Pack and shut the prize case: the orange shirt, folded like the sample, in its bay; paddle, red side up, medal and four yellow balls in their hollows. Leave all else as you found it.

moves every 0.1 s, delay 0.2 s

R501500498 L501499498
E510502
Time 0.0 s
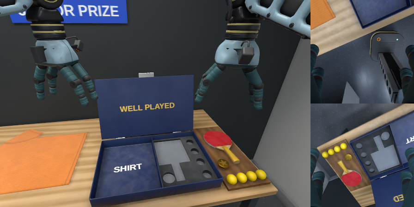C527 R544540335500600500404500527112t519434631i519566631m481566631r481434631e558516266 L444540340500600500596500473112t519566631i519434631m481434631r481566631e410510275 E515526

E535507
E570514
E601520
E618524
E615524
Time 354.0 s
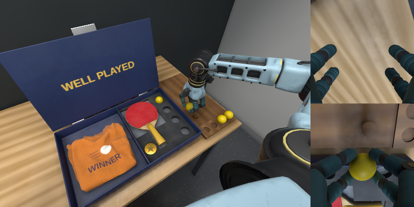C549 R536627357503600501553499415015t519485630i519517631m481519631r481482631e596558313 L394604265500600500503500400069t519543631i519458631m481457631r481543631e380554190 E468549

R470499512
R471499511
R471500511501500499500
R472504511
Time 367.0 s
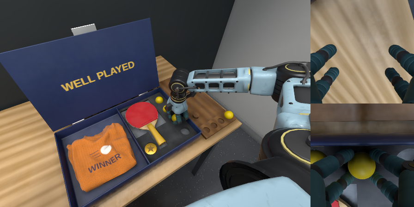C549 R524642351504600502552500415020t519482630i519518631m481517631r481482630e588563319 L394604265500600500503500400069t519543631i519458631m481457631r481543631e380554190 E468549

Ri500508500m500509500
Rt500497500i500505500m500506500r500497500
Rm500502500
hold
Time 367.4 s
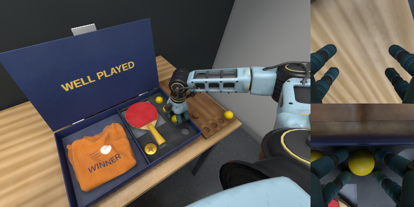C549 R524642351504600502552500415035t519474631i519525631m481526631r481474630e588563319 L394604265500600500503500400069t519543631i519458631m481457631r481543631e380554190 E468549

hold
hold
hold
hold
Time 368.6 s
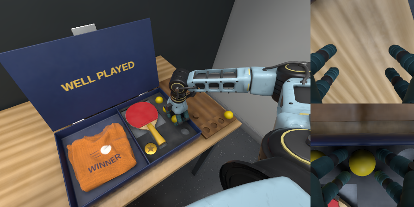C549 R524642351504600502552500415037t519473631i519527631m481527631r481474630e588563319 L394604265500600500503500400069t519543631i519458631m481457631r481543631e380554190 E468549

R500481499
R500477500
R503476500
R513475500
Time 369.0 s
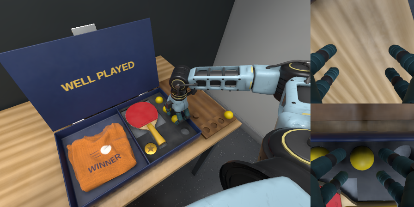C549 R524636351504600503552500415042t519471631i519529631m481529631r481471630e589562319 L394604265500600500503500400069t519543631i519458631m481457631r481543631e380554190 E468549

R523475501
R533481502
R537488502
R539494503
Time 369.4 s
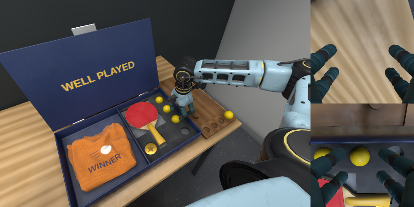C549 R530629351504600503553500415042t519471631i519530631m481529631r481471630e594559315 L394604265500600500503500400069t519543631i519458631m481457631r481543631e380554190 E468549

R539497503499500501500
R540499503
R541499503
R542499503
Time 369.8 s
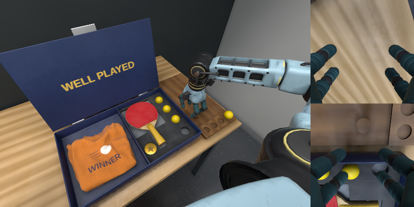C549 R542627353503600502553500415042t519471631i519530631m481529631r481471630e601556308 L394604265500600500503500400069t519543631i519458631m481457631r481543631e380554190 E468549

R542499503499500501500
R542500503
R542500502499500501500
R542500502
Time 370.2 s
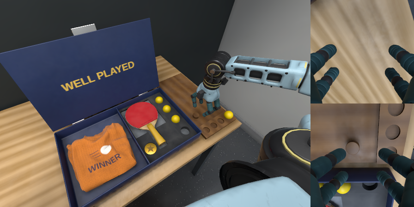C549 R555627354502600501553500415042t519471631i519530631m481529631r481471630e606553301 L394604265500600500503500400069t519543631i519458631m481457631r481543631e380554190 E468549

R542500502500500501500e510496482
R541500503e509497482
R539500503500500501500
R539501503
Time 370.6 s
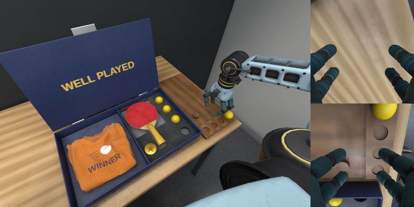C549 R569627355501600501553500415042t519471631i519530631m481529631r481471630e610550294 L394604265500600500503500400069t519543631i519458631m481457631r481543631e380554190 E468549

R538504502499500500500
R536511502
R533518502
R523523501
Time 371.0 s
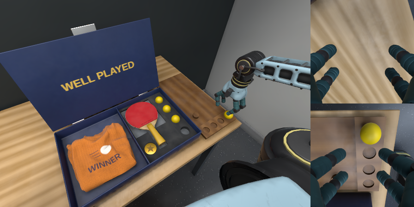C549 R581629356500600500553500415042t519471631i519530631m481529631r481471630e611549290 L394604266500600500503500400069t519543631i519458631m481457631r481543631e380554190 E468549

R513525500
R505524499
R501522499
R500519499
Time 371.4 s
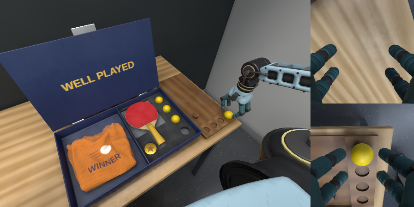C549 R587637357500600499553499415042t519471631i519530631m481529631r481471630e611550292 L394604266500600500503500400069t519543631i519458631m481457631r481543631e379554190 E468549

R500515498
R500509499
hold
hold
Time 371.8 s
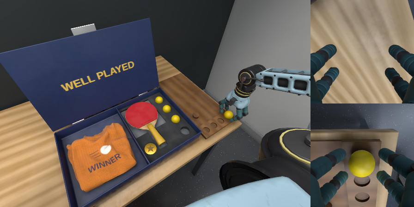C549 R587642357500600500553499415042t519471631i519530631m481529631r481471630e610551293 L394604266500600500503500400069t519543631i519458631m481457631r481543631e380554190 E468549

hold
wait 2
Rt500504500i500496500m500495500r500504500
hold
Rt500504500i500496500
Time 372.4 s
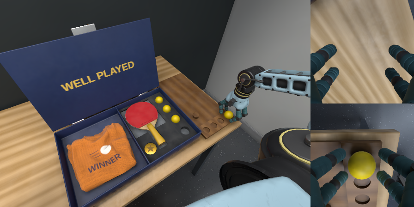C549 R587643357500600500553500415041t519472631i519529631m481528631r481471630e610551294 L394604266500600500503500400069t519543631i519458631m481457631r481543631e380554190 E468549

Rt500504500i500496500m500495500r500504500
Rt500504500i500496500m500495500
Rt500504500i500496500r500504500
Rt500504500i500496500m500496500r500504500
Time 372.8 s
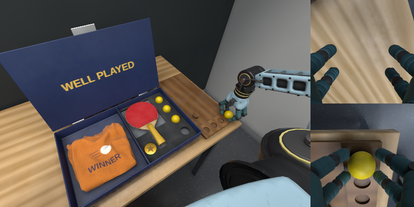C549 R587643357500600500553500415032t519477631i519525631m481523631r481475630e610551294 L394604266500600500503500400069t519543631i519458631m481457631r481543631e380554190 E468549

Rt500504500i500496500m500496500
Ri500496500m500496500r500503500
Rt500498500i500496500m500501500r500504500
Ri500496501m500501500
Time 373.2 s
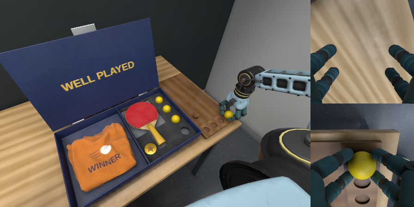C549 R587643357500600500553500415023t519481631i519520631m481519631r481479630e610551294 L394604266500600500503500400069t519543631i519458631m481457631r481543631e380554190 E468549

Rt500502500i500498500m500496499r500501500
Rt500506499i500494498m500491498r500505499
Rm500492498r500505498
hold
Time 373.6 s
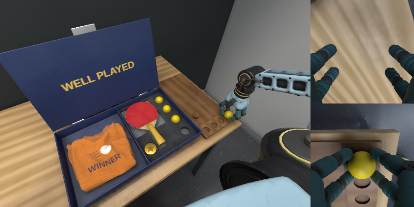C549 R587643357500600500553500415020t519481631i519518631m481518631r481480631e610551294 L394604266500600500503500400069t519543631i519458631m481457631r481543631e380554190 E468549

Rr500506498
Ri500496498
hold
hold
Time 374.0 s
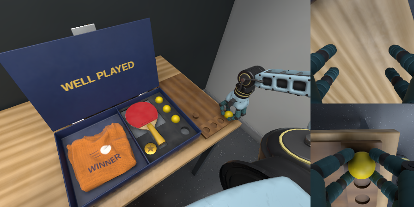C549 R587643357500600500553500415018t519482631i519517631m481517631r481481630e610551294 L394604266500600500503500400069t519543631i519458631m481457631r481543631e380554190 E468549

R500496499
R500493499
R500488499
R500485499
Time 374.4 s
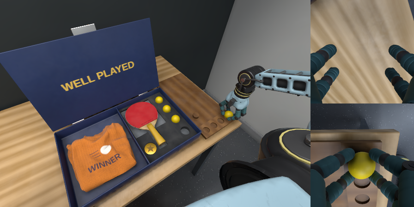C549 R587642357500600500553500415017t519483630i519516630m481517631r481482630e610551293 L394604265500600500503500400069t519543631i519458631m481457631r481543631e380554190 E468549

R500482499
R499479499
R496477498e504499491
R492476496
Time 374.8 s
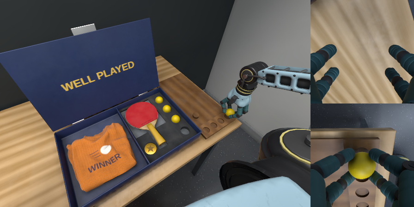C549 R587637357500600500553500415017t519483630i519516630m481516631r481482630e611549291 L394604266500600500503500400069t519543631i519458631m481457631r481543631e380554190 E468549

R485476493
R478479490
R473484489
R471491488
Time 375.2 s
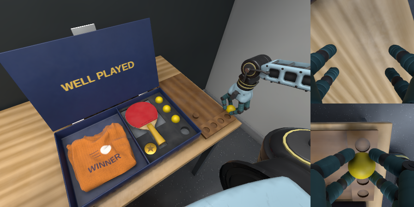C549 R584630355500600500553500415017t519483630i519516630m481516631r481482630e612549289 L394604266500600500503500400069t519543631i519458631m481457631r481543631e379554190 E468549

R471496488499500499500
R470498488i500498500r500504499
R469499487499500499500
R468500487499500499500
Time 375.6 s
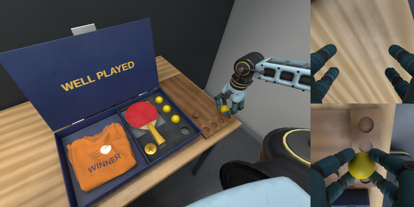C549 R574627352502600500553499415017t519483630i519516630m481516631r481482630e611549290 L394604266500600500503500400069t519543631i519458631m481457631r481543631e380554190 E468549

R468500486499500498500
R468500487
R467499487499500498500
R467499486
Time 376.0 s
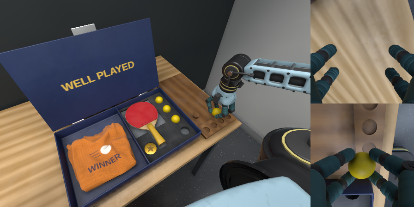C549 R564627348503600499553497415017t519483630i519517631m481516631r481482630e610550292 L394604266500600500503500400069t519543631i519458631m481457631r481543631e380554190 E468549

R467499486499500498500
R467499486
R468500487
R469500487499500499500
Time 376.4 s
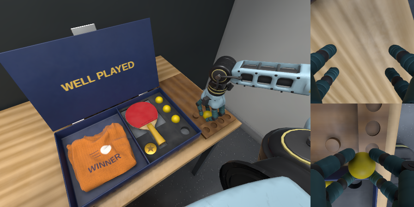C549 R553627344506600498552495415017t519483630i519517631m481516631r481482630e607552299 L394604266500600500503500400069t519543631i519458631m481457631r481543631e380554190 E468549

R470500488499500498500
R470500488
R471504488
R471508488
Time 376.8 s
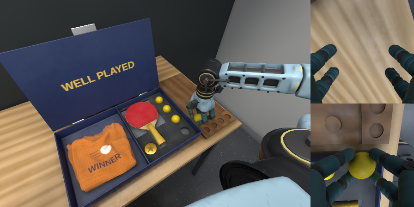C549 R543627340508600497552493415017t519483630i519517631m481516631r481482630e603555305 L394604265500600500503500400069t519543631i519458631m481457631r481543631e380554190 E468549

R476515489
R482520492
R490522495
R495522497
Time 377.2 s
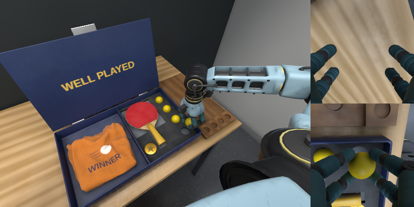C549 R535631337508600497552493415017t519483630i519517631m481516631r481482630e599558310 L394604265500600500503500400069t519543631i519458631m481457631r481543631e380554190 E468549

R499520498
R500518498
R501515499
R501512499
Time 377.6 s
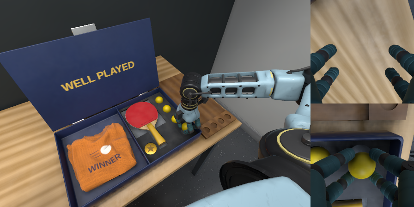C549 R533638336508600497552493415017t519483630i519517631m481516631r481482630e597560312 L394604265500600500503500400069t519543631i519458631m481457631r481543631e380554190 E468549

hold
R500503499
hold
hold
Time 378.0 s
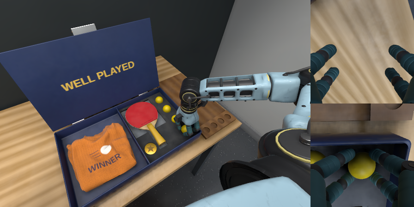C549 R533641336508600497552493415017t519483630i519517631m481516631r481482630e597561312 L394604265500600500503500400069t519543631i519458631m481457631r481543631e380554190 E468549

Rm500496498r500502499
Rt500501500i500499500m500499500r500501500
Rt500499500i500501500m500501500r500499500
Rt500497500i500503500m500503500r500497500
Rt500495500i500505500m500505500r500495500
Rt500492500i500509500m500509500r500492500
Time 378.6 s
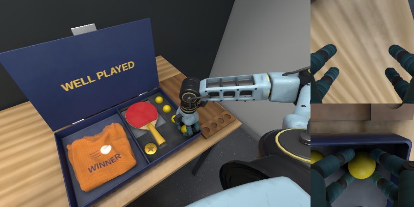C549 R533641336508600497552493415020t519482631i519518631m481518631r481481630e596561312 L394604265500600500503500400069t519543631i519458631m481457631r481543631e380554190 E468549

Ri500507500m500507500r500495500
Ri500504500
Rr500499500
hold
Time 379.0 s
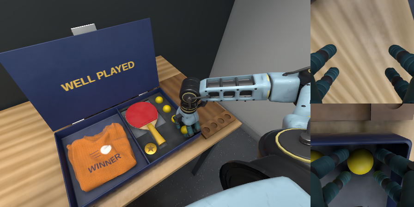C549 R533641336508600497552493415035t519474631i519525631m481525631r481475630e596561312 L394604265500600500503500400069t519543631i519458631m481457631r481543631e380554190 E468549

hold
R500496499t500496500i500505500m500504500r500495500
R500492499r500495500
R500486500r500496500
R500482500m500502500r500498500
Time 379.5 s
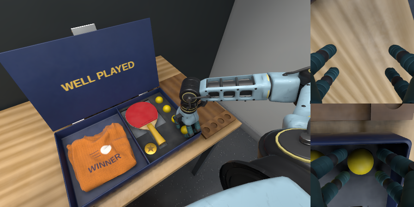C549 R533640336508600497552493415041t519471631i519529631m481529631r481471630e597561312 L394604265500600500503500400069t519543631i519458631m481457631r481543631e380554190 E468549

R499477500r500499500
R498474500r500499500
R495470501501500502500r500500501
R492466503503500504500r500500501
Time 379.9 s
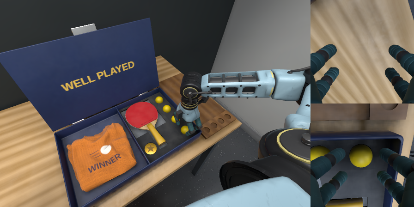C549 R533634336508600497552493415044t519470631i519530631m481530631r481470630e598559311 L394604265500600500503500400069t519543631i519458631m481457631r481543631e380554190 E468549

R488462505504500506500
R484459507505500507500
R480459508506500507500
R477459509506500507500e495493507
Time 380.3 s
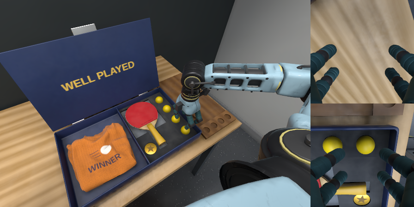C549 R529622338502600501552500415044t519470631i519530631m481530631r481470631e599557310 L394604265500600500503500400069t519543631i519458631m481457631r481543631e380554190 E468549

R475461509506500506500e492494511
R474462509506500505500
R472463509506500504500
R471464509506500504500
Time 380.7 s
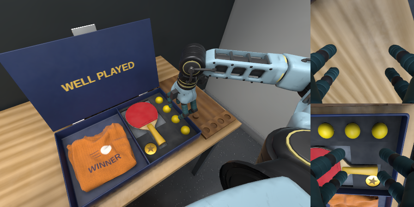C549 R521610341495600508552509415044t519470631i519530631m481530631r481470631e596555313 L394604265500600500503500400069t519543631i519458631m481457631r481543631e380554190 E468549

R469465510506500504500
R467466510506500504500
R466466510506500504500
R465467510506500504500
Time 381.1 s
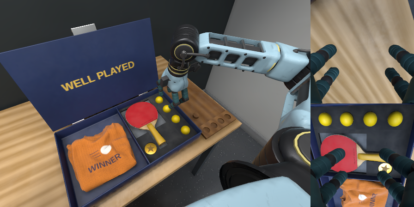C549 R511598345492599514552517416044t519470631i519530631m481530631r481470631e590554319 L394604265500600500503500400069t519543631i519458631m481457631r481543631e380554190 E468549

R464467510506500504500
R464468511507500504500
R463469511507500504500
R463469511507500504500e467488514
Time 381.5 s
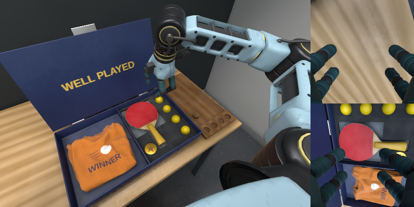C549 R501589348488597520551523417044t519470631i519530631m481530631r481470631e582553324 L394604265500600500503500400069t519543631i519458631m481457631r481543631e380554190 E468549

R463469511506500504500
R463469512506500504500
R464469512506499504500
R464470512507500505500
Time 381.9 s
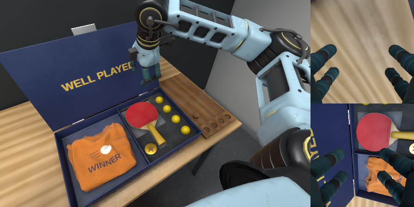C549 R489579352484595526550530419044t519470631i519530631m481530631r481470631e572550329 L394604265500600500503500400069t519543631i519458631m481457631r481543631e380554190 E468549

R465470512506500504500
R464469512506500504500
R464468512506500504500
R463467512506500504500
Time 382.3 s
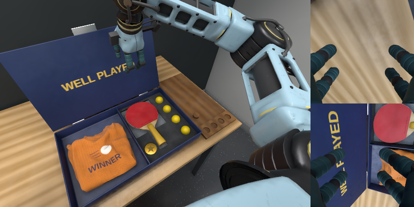C549 R476568357480593532549538421044t519470631i519530631m481530631r481470631e558544332 L394604265500600500503500400069t519543631i519458631m481457631r481543631e380554190 E468549

R463468512506500504500
R463469513506500504500
R464471515506500504500
R465473516506500504500
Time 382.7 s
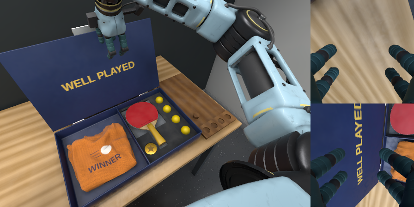C549 R465559361478590537547543423044t519470631i519530631m481530631r481470631e549540332 L394604265500600500503500400069t519543631i519458631m481457631r481543631e380554190 E468549

R469477518505500503500
R473481518505500503500
R477485519
R480489519504500502500
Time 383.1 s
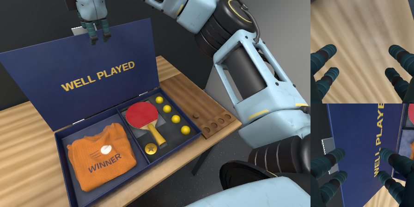C549 R452550368475587542546549426044t519470631i519530631m481530631r481470631e534534329 L394604265500600500503500400069t519543631i519458631m481457631r481543631e380554190 E468549

R483492518503500502500
R486494517
R490496514502500502500
R493497511
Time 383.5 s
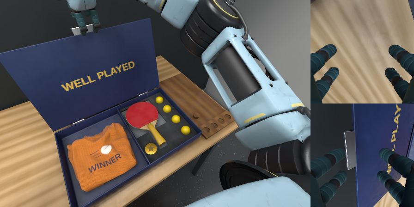C549 R446547373473586544545551427044t519470631i519530631m481530631r481470631e528532326 L394604265500600500503500400069t519543631i519458631m481457631r481543631e380554190 E468549

R497498507
hold
hold
hold
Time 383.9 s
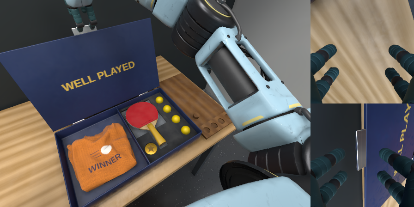C549 R443546376472585545545552427044t519470631i519530631m481530631r481470631e523531324 L394604265500600500503500400069t519543631i519458631m481457631r481543631e380554190 E468549

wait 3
R502500500
hold
hold
R501499502t500504501i500495501m500495501r500505500
R499499504
R497498508t500504500i500495500m500495500r500505500
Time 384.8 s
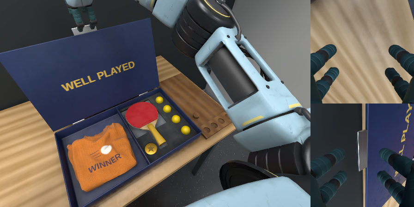C549 R443547377472585545544553428044t519470631i519530631m481530631r481470631e523531324 L394604265500600500503500400069t519543631i519458631m481457631r481543631e380554190 E468549

R495498512t500503499i500495499m500495499r500505499
R493498513t500510497i500486496m500486496r500515496
R494498513t500503500i500495499m500495499r500505499
R496499510501500500500t500499501i500503501m500503501r500497501
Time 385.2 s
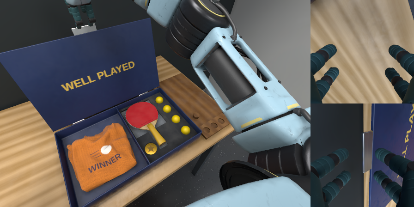C549 R441546380472585544545552427028t519477630i519522630m481521630r481479630e518530321 L394604265500600500503500400069t519543631i519458631m481457631r481543631e380554190 E468549

R498500507i500506502
R500504503
R502508500
R503514498
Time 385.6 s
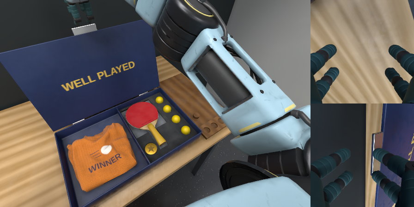C549 R440546383472585545545553428030t519476631i519523631m481523631r481477631e513529318 L394604265500600500503500400069t519543631i519458631m481457631r481543631e380554190 E468549

R504518498
R504519497
R504519497
R504517496
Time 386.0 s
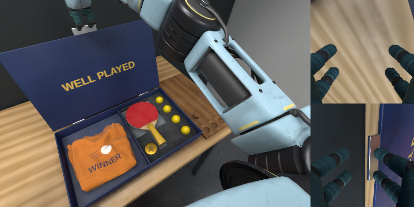C549 R440550383472585545545553428031t519476631i519523631m481524631r481476631e516532321 L394604265500600500503500400069t519543631i519458631m481457631r481543631e380554190 E468549

R504516496
R504515495
R504513496
R504511496
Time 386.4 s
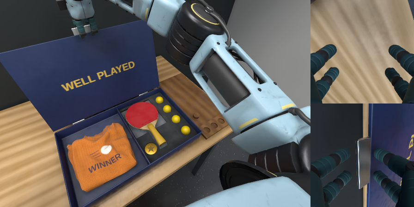C549 R441557382472585545545553428031t519476631i519523631m481524631r481476631e521536325 L394604265500600500503500400069t519543631i519458631m481457631r481543631e380554190 E468549

R503508497
hold
hold
R502500499
